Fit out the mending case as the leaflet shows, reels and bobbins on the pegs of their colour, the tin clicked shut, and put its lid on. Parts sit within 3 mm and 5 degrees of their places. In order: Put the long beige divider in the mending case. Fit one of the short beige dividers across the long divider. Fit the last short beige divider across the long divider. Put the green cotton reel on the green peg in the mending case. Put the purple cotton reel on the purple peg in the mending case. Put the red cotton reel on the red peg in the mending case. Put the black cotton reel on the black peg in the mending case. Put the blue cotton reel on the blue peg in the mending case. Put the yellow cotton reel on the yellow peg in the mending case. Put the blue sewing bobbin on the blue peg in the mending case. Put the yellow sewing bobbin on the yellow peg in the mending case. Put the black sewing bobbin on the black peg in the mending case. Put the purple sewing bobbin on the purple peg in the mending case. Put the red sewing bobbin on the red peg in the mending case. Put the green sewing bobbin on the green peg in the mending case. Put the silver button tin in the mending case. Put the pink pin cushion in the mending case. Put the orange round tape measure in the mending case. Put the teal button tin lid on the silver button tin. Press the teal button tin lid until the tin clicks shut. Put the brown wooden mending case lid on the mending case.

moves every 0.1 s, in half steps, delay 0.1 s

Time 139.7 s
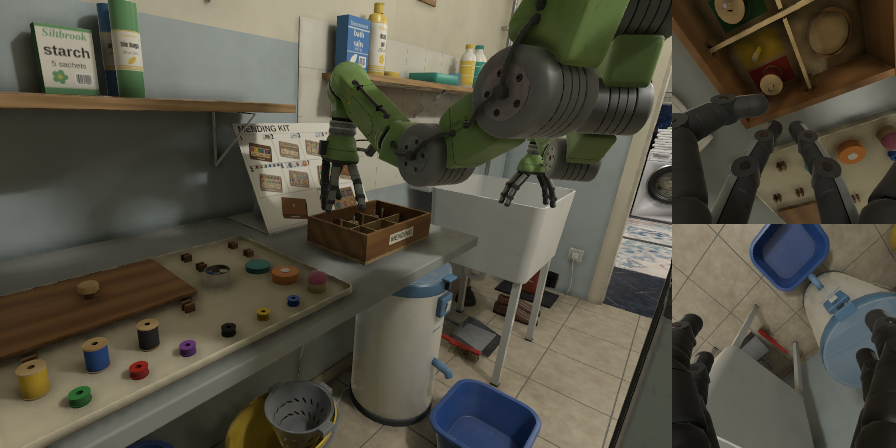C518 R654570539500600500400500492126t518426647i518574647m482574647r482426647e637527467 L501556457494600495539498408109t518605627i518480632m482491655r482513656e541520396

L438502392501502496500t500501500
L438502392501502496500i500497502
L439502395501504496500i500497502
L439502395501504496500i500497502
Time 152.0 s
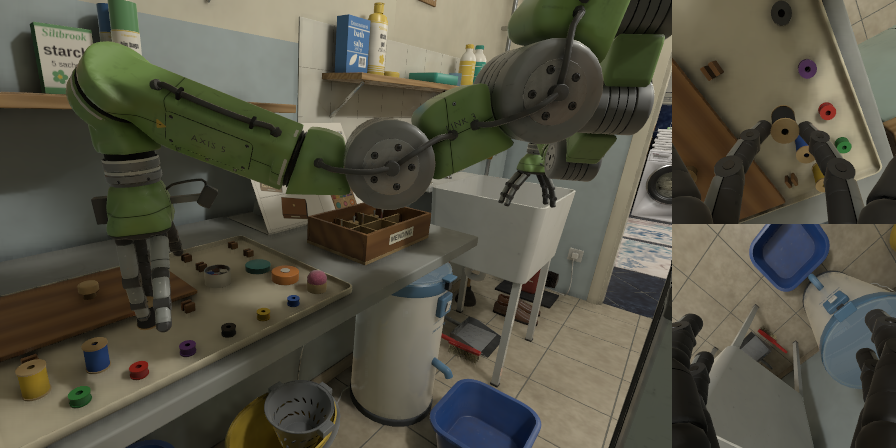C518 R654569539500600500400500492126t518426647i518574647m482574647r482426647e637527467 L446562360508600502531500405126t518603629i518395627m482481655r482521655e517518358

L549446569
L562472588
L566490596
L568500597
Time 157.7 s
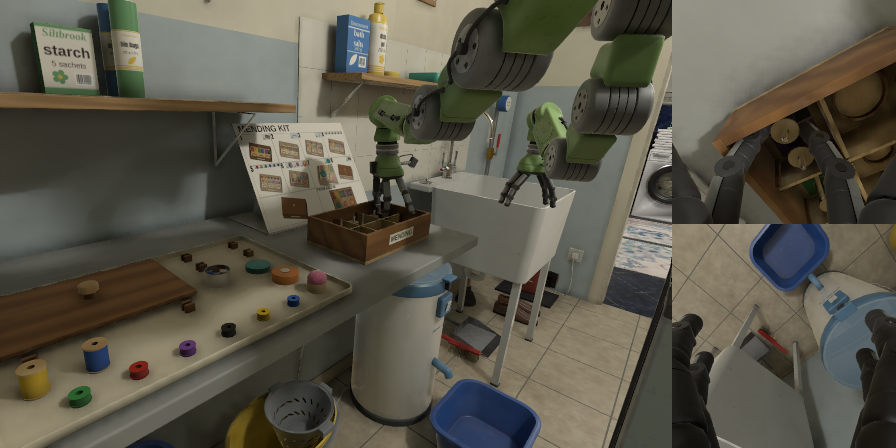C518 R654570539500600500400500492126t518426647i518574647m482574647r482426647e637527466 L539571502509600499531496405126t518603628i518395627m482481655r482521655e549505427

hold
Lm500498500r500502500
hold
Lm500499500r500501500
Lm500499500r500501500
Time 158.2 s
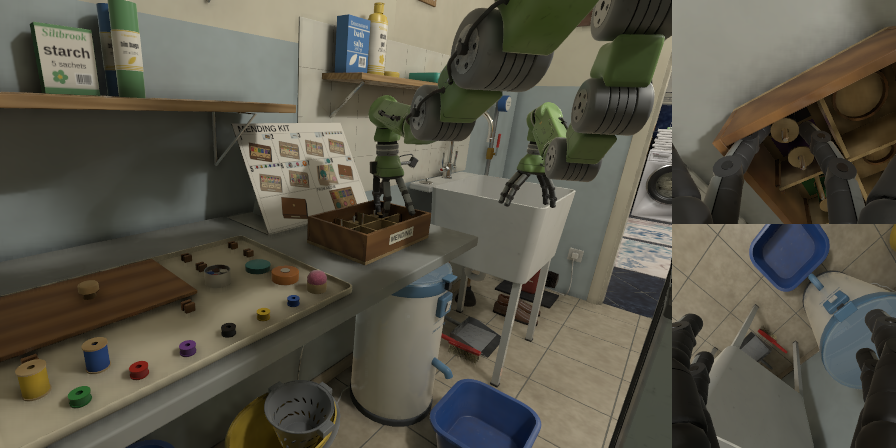C518 R654570539500600500400500492126t518426647i518574647m482574647r482426647e637527466 L539571502509600499531496405126t518603628i518395627m482479655r482523655e549505427

Lm500499500r500501500
hold
Lm500499500r500501500
Lr500501500
hold
Lm500499500r500501500
hold
Lr500501500
L500496497
L500478497
L499456494r500501500
L493428486
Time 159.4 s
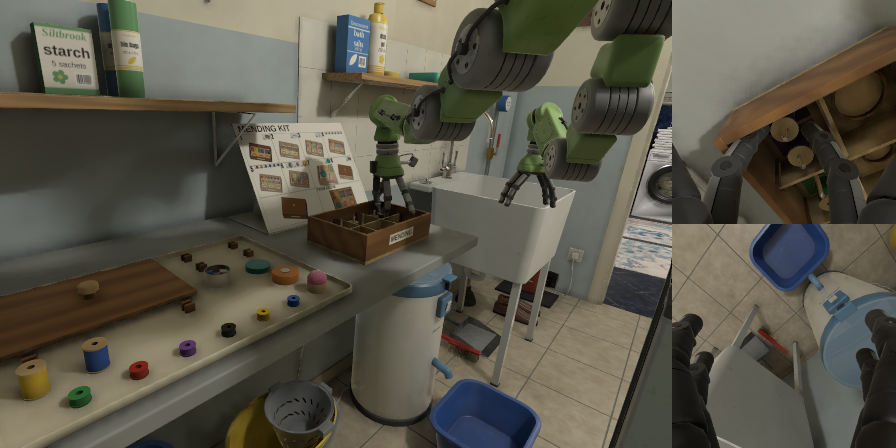C518 R654570539500600500400500492126t518426647i518574647m482574647r482426647e637527466 L539569502509600499531496405126t518603628i518395627m482479655r482525655e549505427

L485416474m500499500
L466438446499502502500r500501500
L447472417
L436496401m500499500
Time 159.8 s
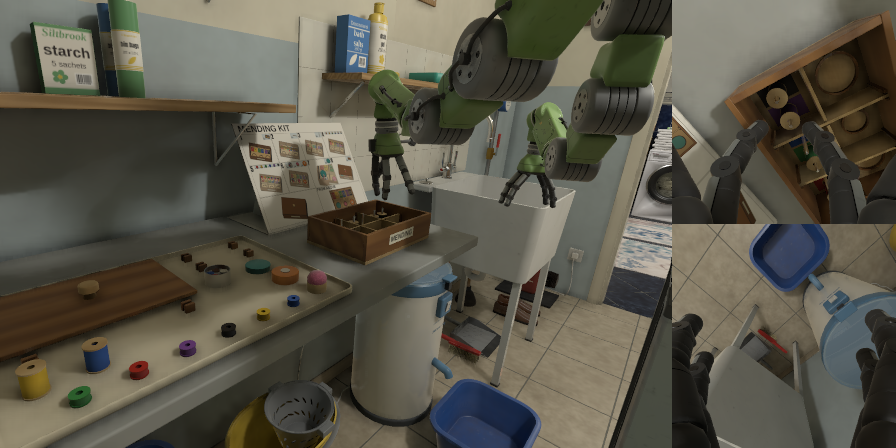C518 R654570539500600500400500492126t518426647i518574647m482574647r482426647e637527466 L536555497509600500531497405126t518603628i518395627m482478655r482526655e548508423

L432500400499500502500r500501500
L432504400
L434504401m500499500
L436502401496500502500r500501500
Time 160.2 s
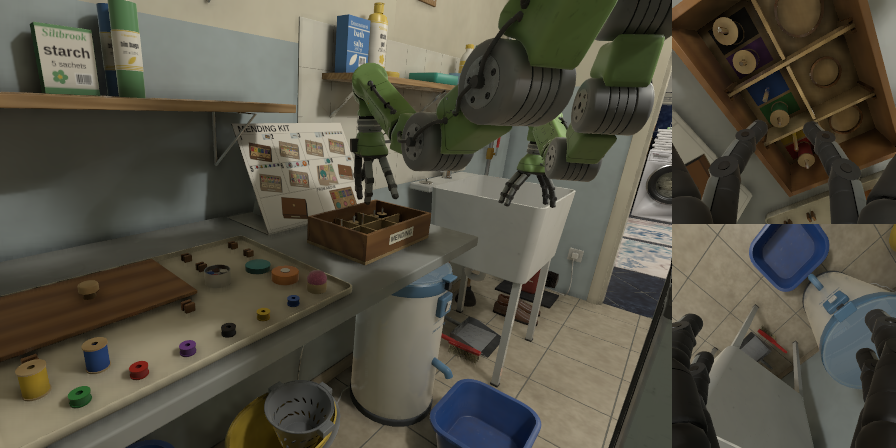C518 R654570539500600500400500492126t518426647i518574647m482574647r482426647e637527467 L523555478508600501531498405126t518603628i518395627m482477655r482527655e544517408

L435502400
L432502400497500503500m500499500
L432504400r500501500
L434504401
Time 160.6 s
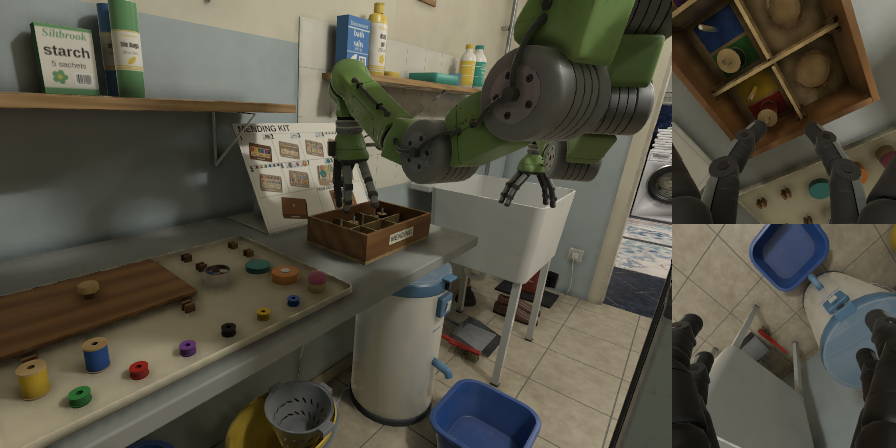C518 R654570539500600500400500492126t518426647i518574647m482574647r482426647e637527467 L509555458507600500531498405126t518603628i518395627m482476655r482528655e542519394

L434504401497500503500m500499500
L432502400r500501500
L433502398
L435504400m500499500
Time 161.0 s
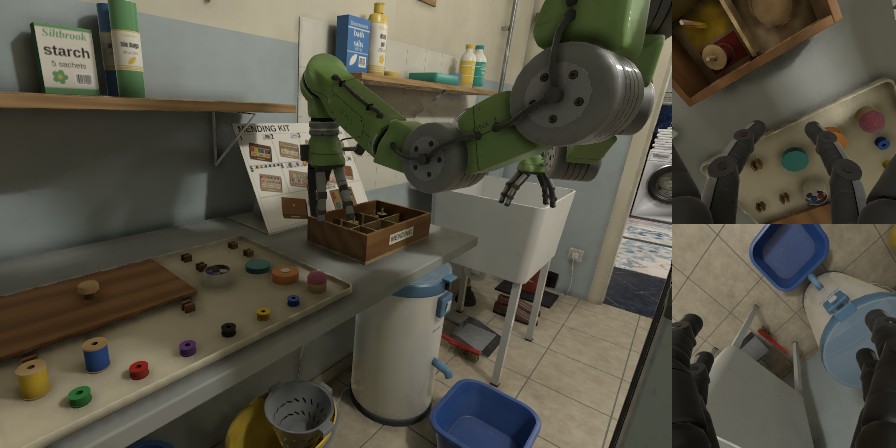C518 R654570539500600500400500492126t518426647i518574647m482574647r482426647e637527467 L496556438505600500531499405126t518603628i518395627m482475655r482528655e541519383

L434504401497500503500r500501500
L432502400
L434502401m500499500
L434502401499500502500
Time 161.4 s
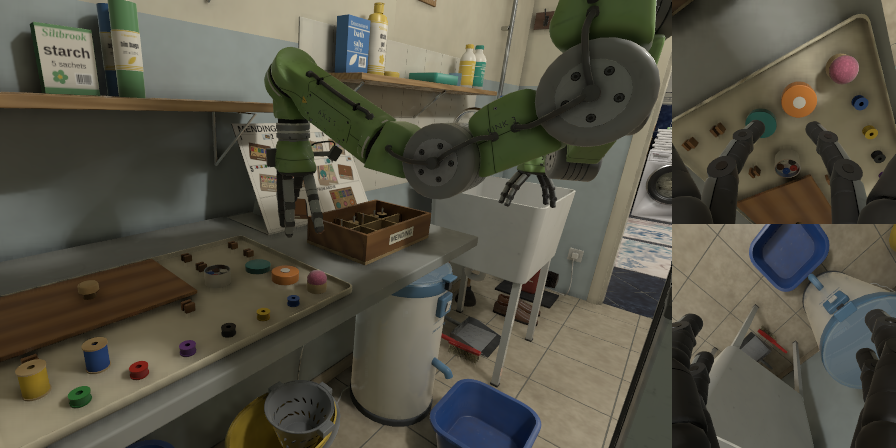C518 R654570539500600500400500492126t518426647i518574647m482574647r482426647e637527467 L482556418504600500531499405126t518603628i518395627m482474655r482529655e539519375

L434502401r500501500
L435504400499500504500m500499500
L434502401
L434502401
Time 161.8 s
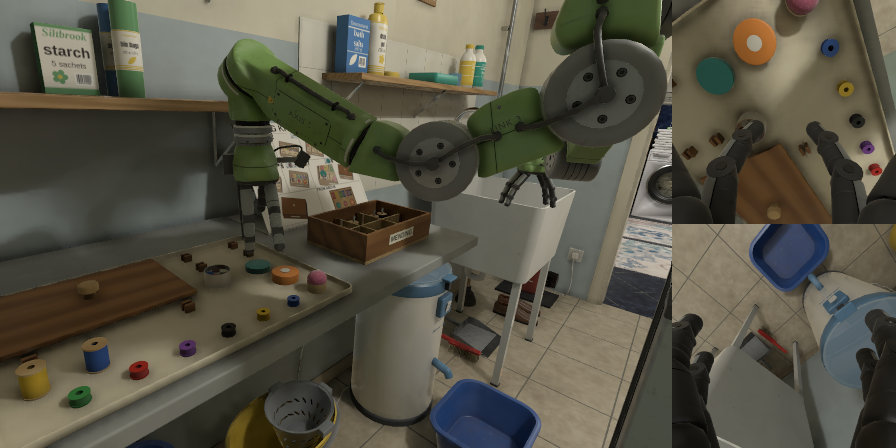C518 R654570539500600500400500492126t518426647i518574647m482574647r482426647e637527467 L469557398503600500531499405126t518603628i518395627m482474655r482530655e535518370

L434502401m500499500r500501500
L435502403497500503500
L435500403499500504500
L435502403t500501499m500499500
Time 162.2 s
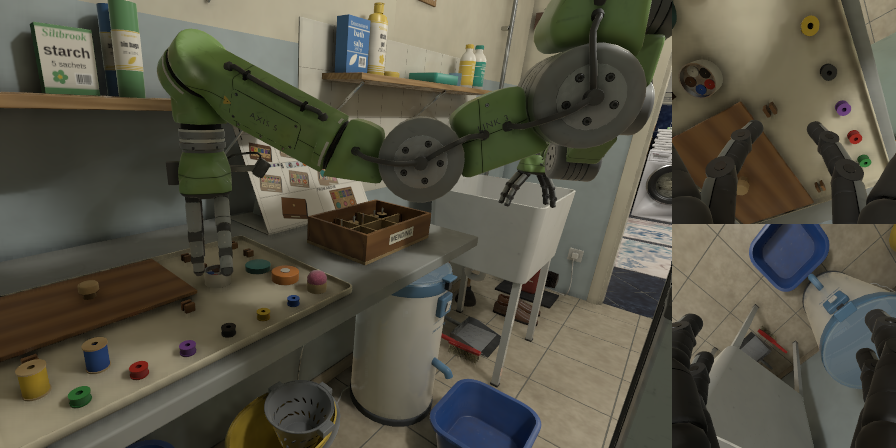C518 R654570539500600500400500492126t518426647i518574647m482574647r482426647e637527467 L455557378502600500531499405126t518603628i518395627m482473655r482531655e527517365

L435504403r500501500
L437510404499500504500
L440518412m500499500
L455524432
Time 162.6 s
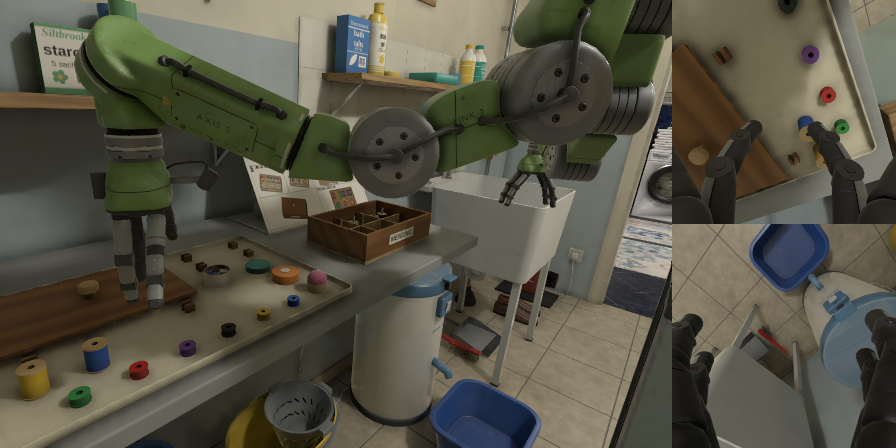C518 R654569539500600500400500492126t518426647i518574647m482574647r482426647e637527467 L442558358501600500531500405126t518604628i518395627m482472655r482531655e516514358

L470524455r500501500
L487516479m500499500
hold
hold
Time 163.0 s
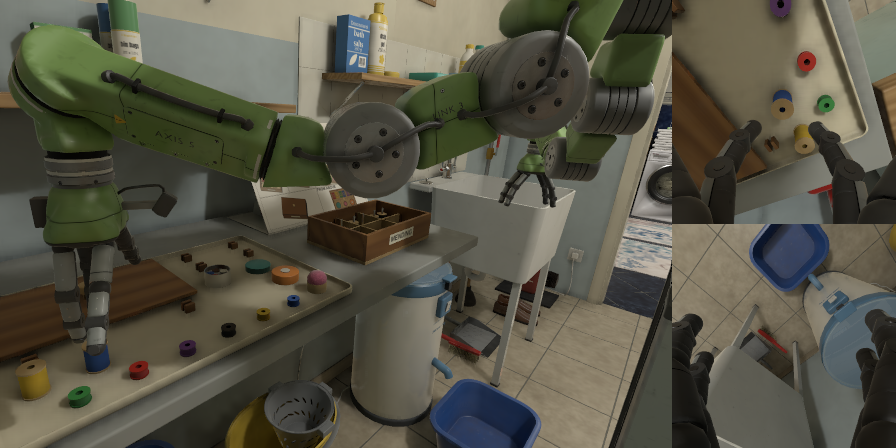C518 R654569539500600500400500492126t518426647i518574647m482574647r482426647e637527467 L435563348500600500531500405126t518604627i518395627m482471655r482532655e511514354

Lm500499500r500501500
hold
hold
hold
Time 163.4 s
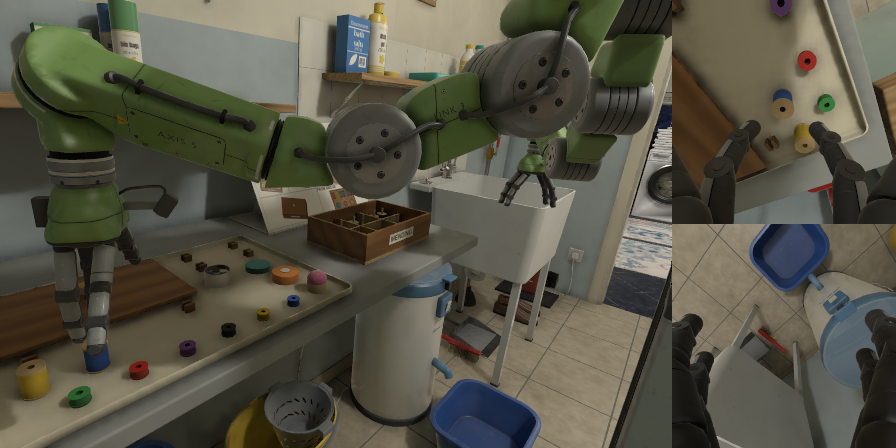C518 R654569539500600500400500492126t518426647i518574647m482574647r482426647e637527467 L435563348500600500531500405126t518604627i518395627m482470655r482532655e511514354

L503500500m500499500
Lr500501500
hold
hold
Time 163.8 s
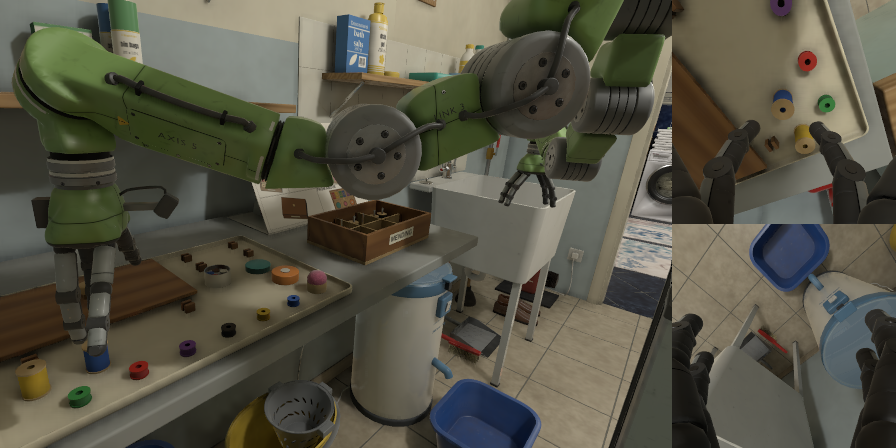C518 R654569539500600500400500492126t518426647i518574647m482574647r482426647e637527467 L435563348500600500531500405126t518604627i518395627m482470655r482533655e511514354

L503510500m500499500r500501500
L503524500
L504536501
L503538500m500499500r500501500
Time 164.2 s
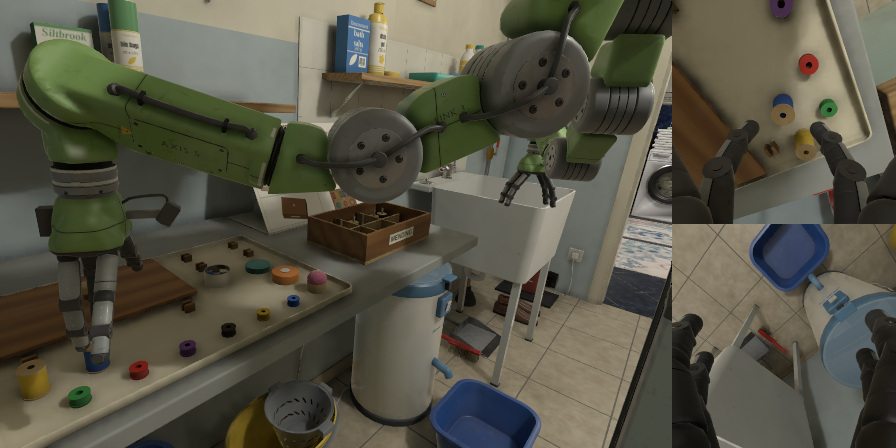C518 R654569539500600500400500492126t518426647i518574647m482574647r482426647e637527467 L435567348500600500531500405126t518604627i518395627m482469655r482533655e511515354

L503532500
L503522500500500500500
L503512500m500499500r500501500
hold
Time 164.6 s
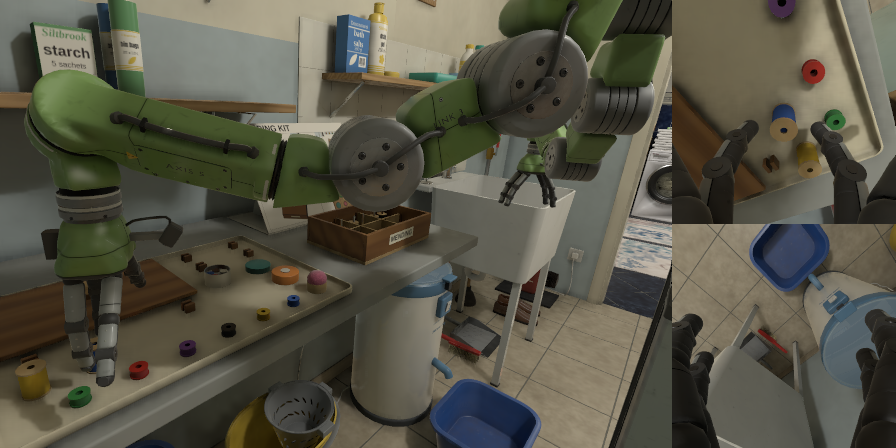C518 R654569539500600500400500492126t518426647i518574647m482574647r482426647e637527467 L436573348500600500531500405126t518604627i518395627m482468655r482534655e512517354

hold
Lm500499500r500501500
hold
hold
Lm500499500r500501500
Lm500503500r500497500
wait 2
Lm500503500r500497500
Lm500503500r500497500
hold
Lm500503500r500497500
Lm500503500r500497500
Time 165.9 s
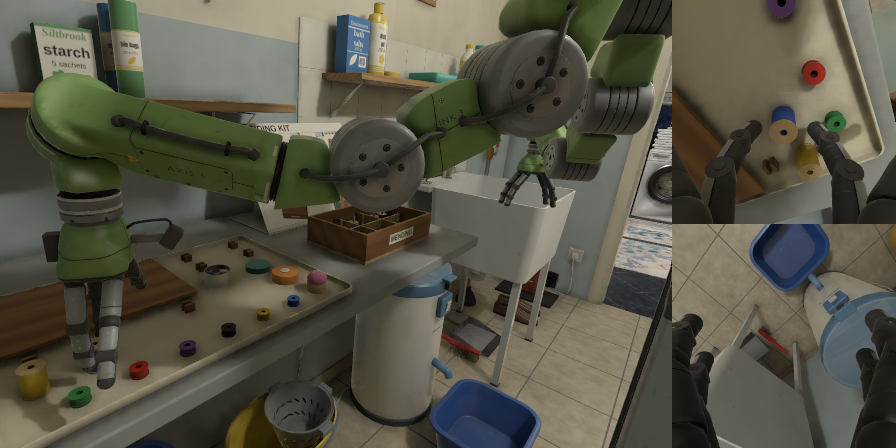C518 R654569539500600500400500492126t518426647i518574647m482574647r482426647e637527467 L436573348500600500531500405126t518604627i518395627m482473655r482530655e512517354

hold
Lm500503500r500497500
Lm500503500r500497500
hold
Lm500503500r500497500
Lr500497500
Lm500503500
Lt500499501m500503500r500497500
hold
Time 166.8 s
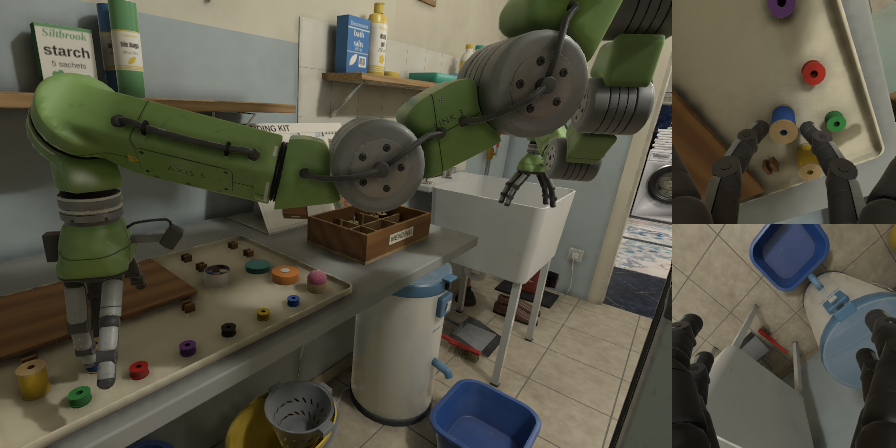C518 R654569539500600500400500492126t518426647i518574647m482574647r482426647e637527467 L436573348500600500531500405126t518604627i518395627m482479655r482523655e512517354

Lm500503499r500497500
Lr500497500
Lm500503499
hold
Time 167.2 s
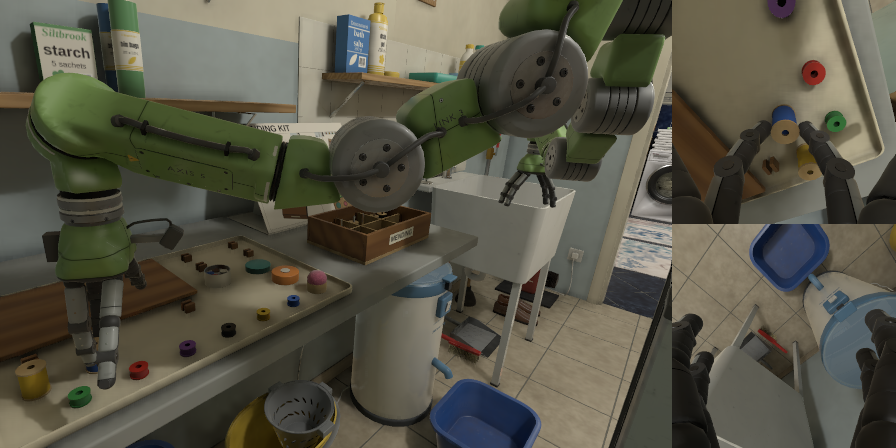C518 R654569539500600500400500492126t518426647i518574647m482574647r482426647e637527467 L436573348500600500531500405126t518603628i518395627m482482655r482521655e512517354

hold
hold
L501480498
L501456498
L503426503
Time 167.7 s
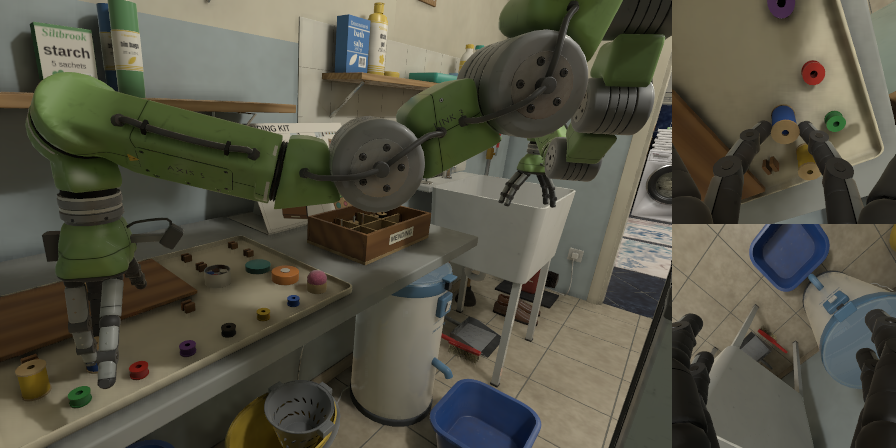C518 R654569539500600500400500492126t518426647i518574647m482574647r482426647e637527467 L436572348500600500531500405126t518603628i518395627m482482655r482521655e512517354

L511410512
L528418539
L545442565
L558470584
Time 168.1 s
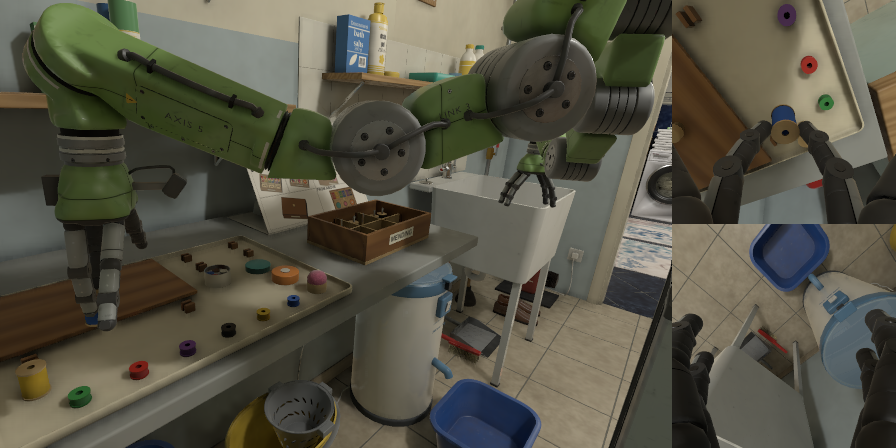C518 R654569539500600500400500492126t518426647i518574647m482574647r482426647e637527467 L438556352499600500531500405126t518603628i518395627m482482655r482521655e513513356

Re500502500 L563488593501498498500e552498535
Re500504500 L566500596e556494533
Re500504500 L566500596e553490530
Re500504503 L566502593e548496527
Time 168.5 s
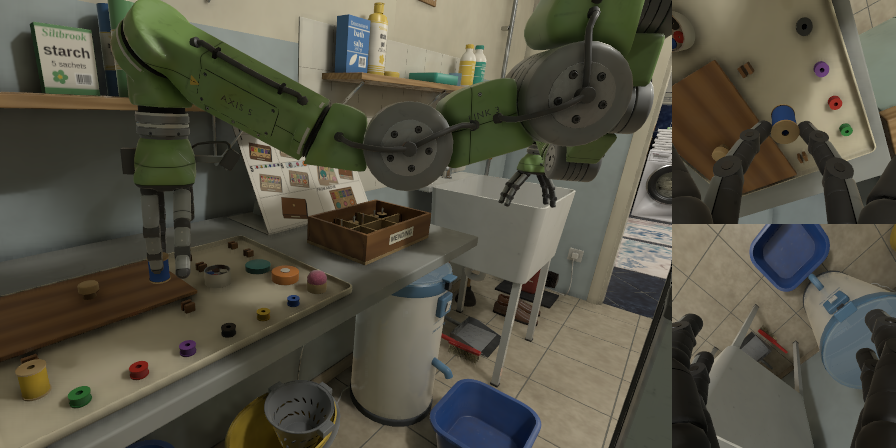C518 R654570539500600500400500492126t518426647i518574647m482574647r482426647e637527467 L450552370499600500532500405126t518603628i518395627m482482655r482521655e524513363

Re500504503 L566502593e544496526
Re500504503 L565502595e541496523
L565500595501498498500
L566500593
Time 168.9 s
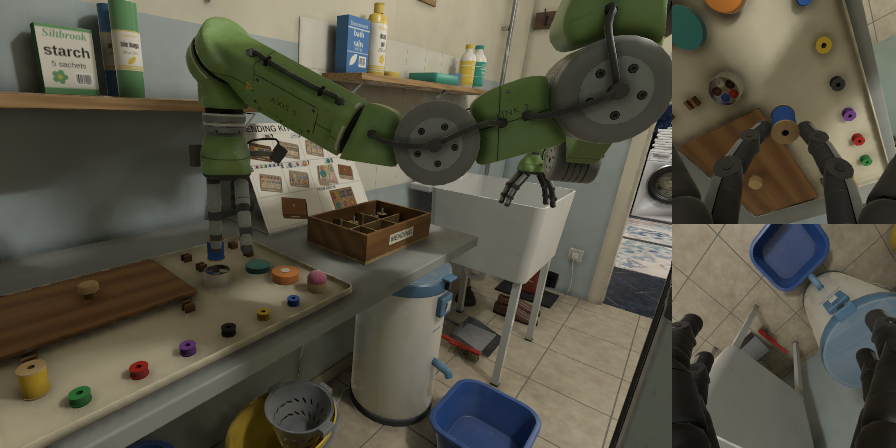C518 R654569539500600500400500492126t518426647i518574647m482574647r482426647e637528467 L463552390499600500532500405126t518603628i518395627m482482655r482521655e534512368

Re500502500 L564500592e526496522
L563500593
L563500593501500498500
Re500502500 L564500592e514496527
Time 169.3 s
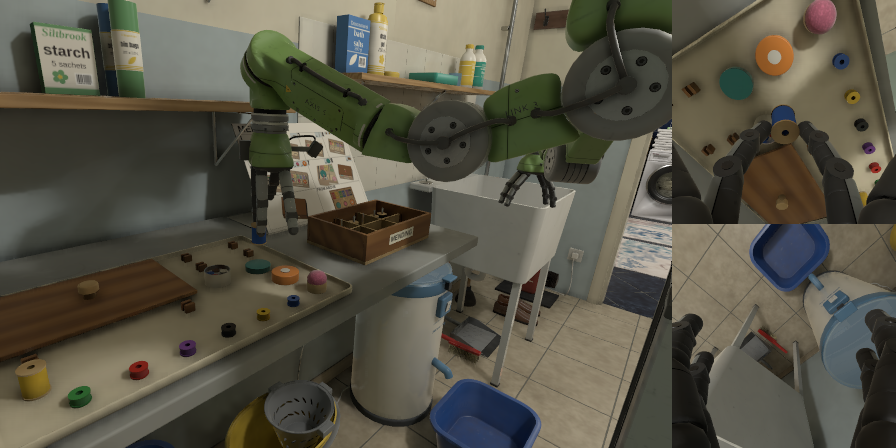C518 R654570539500600500400500492126t518426647i518574647m482574647r482426647e637528467 L476552410499600499533500406126t518603628i518395627m482482655r482521655e540512372

L564500592501498498500e513492529
L564498592
L564498592
L564498592
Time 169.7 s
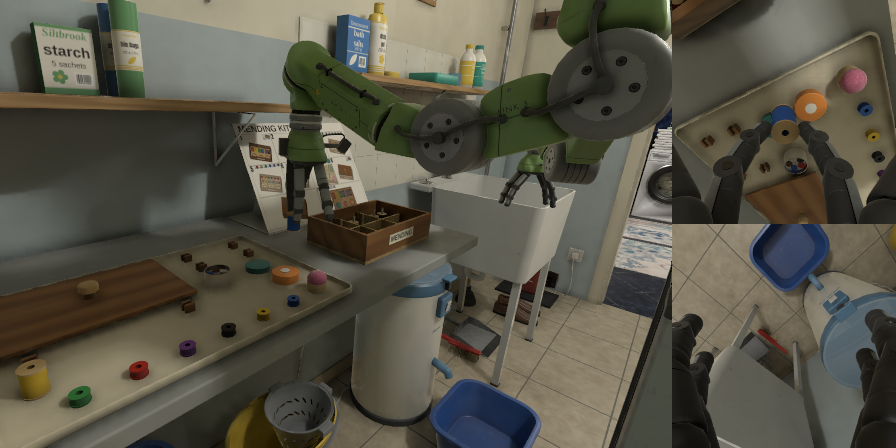C518 R654570539500600500400500492126t518426647i518574647m482574647r482426647e637529467 L489552430500600499534499406126t518603628i518395627m482482655r482521655e542511379

L561500592
L561500592
L564498592
L564498592503498500500
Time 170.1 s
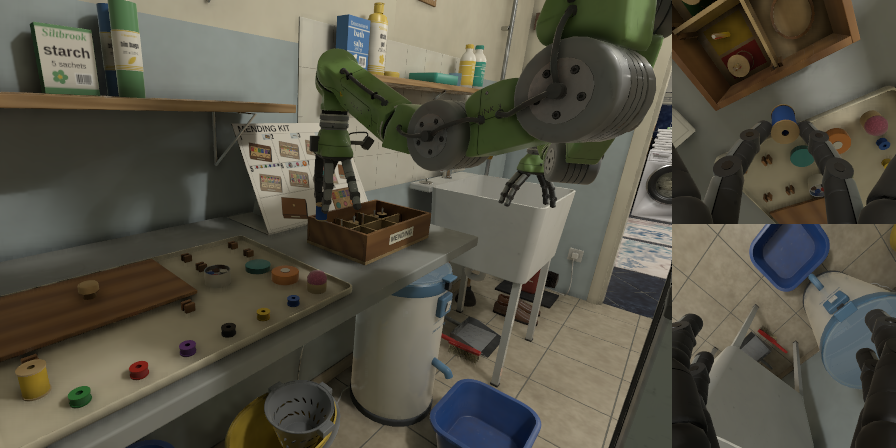C518 R654570539500600500400500492126t518426647i518574647m482574647r482426647e637529467 L502553450500600499534499406126t518603628i518395627m482482655r482521655e543512389

L563498591
L561498592
L561498592
L561500589
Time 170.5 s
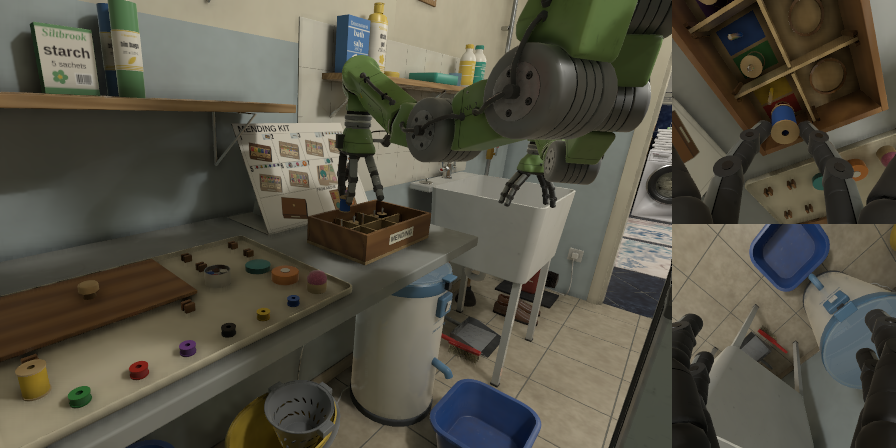C518 R654570539500600500400500492126t518426647i518574647m482574647r482426647e637529467 L515553469500600499535499406126t518603628i518395627m482482655r482521655e544510401

L555504581502498501500
L538516555
L518528525503500500500
L505524504
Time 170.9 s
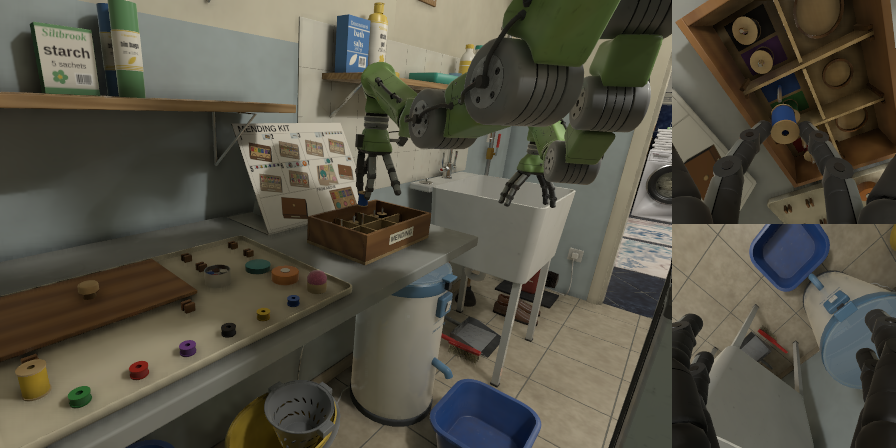C518 R654570539500600500400500492126t518426647i518574647m482574647r482426647e637529467 L526554486499600498536498407126t518603628i518395627m482482655r482521655e547507414

hold
hold
hold
hold
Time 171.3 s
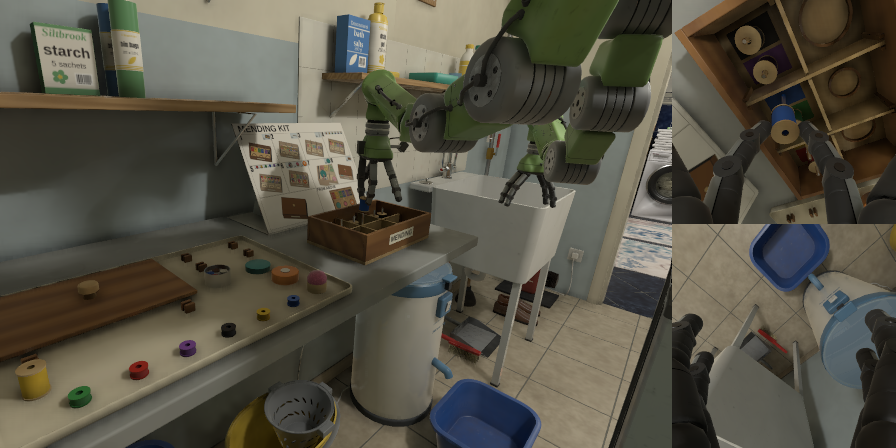C518 R654570539500600500400500492126t518426647i518574647m482574647r482426647e637529467 L526557487499600499535499406126t518603628i518395627m482482655r482521655e547509414

hold
hold
L498496496
hold
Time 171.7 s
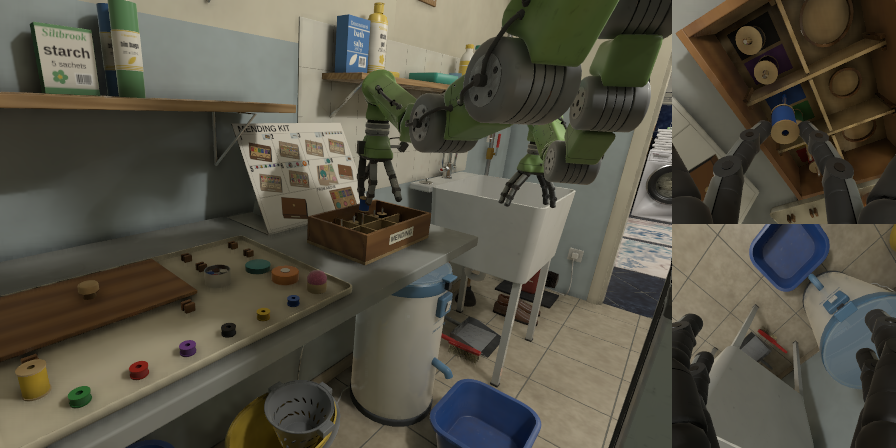C518 R654570539500600500400500492126t518426647i518574647m482574647r482426647e637529467 L526557487499600499535499406126t518603628i518395627m482482655r482521655e547509414

hold
hold
hold
L500502497498500499500
L500504497497500497500
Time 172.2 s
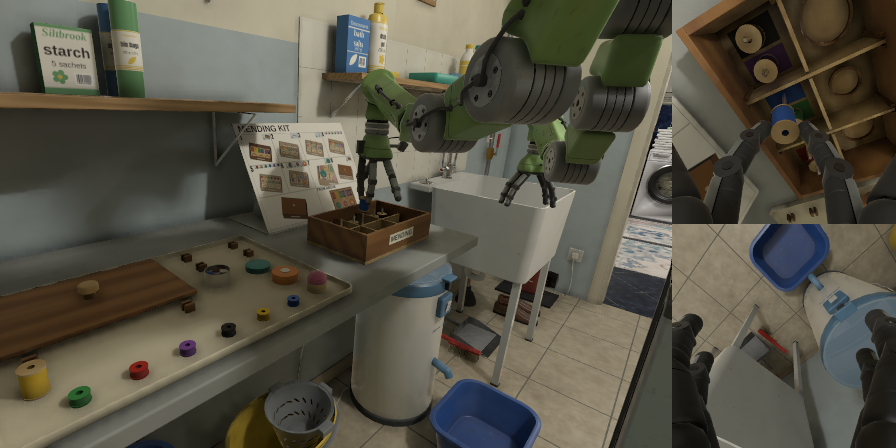C518 R654570539500600500400500492126t518426647i518574647m482574647r482426647e637529467 L526557487499600499535500406126t518603628i518395627m482482655r482521655e547509414

L498504496494500498500
L498504496
hold
hold
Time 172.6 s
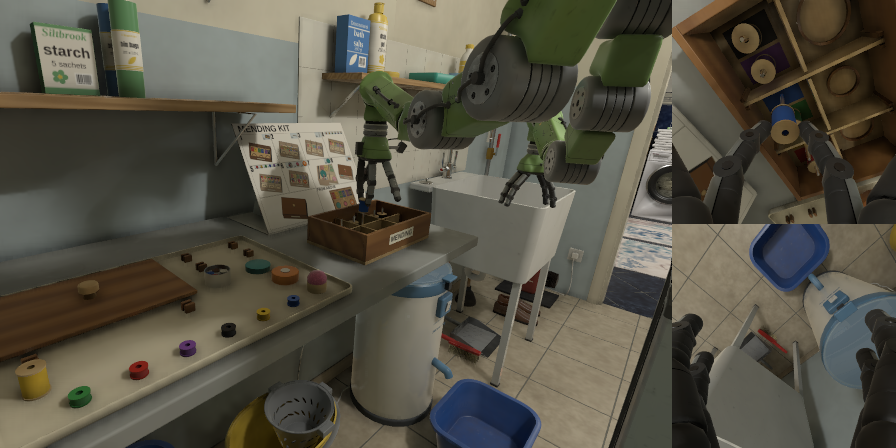C518 R654570539500600500400500492126t518426647i518574647m482574647r482426647e637529467 L526558487501600496535496407126t518603628i518395627m482482655r482521655e546507416

L501504496500500500500
L501510496
L500518497
L500524497
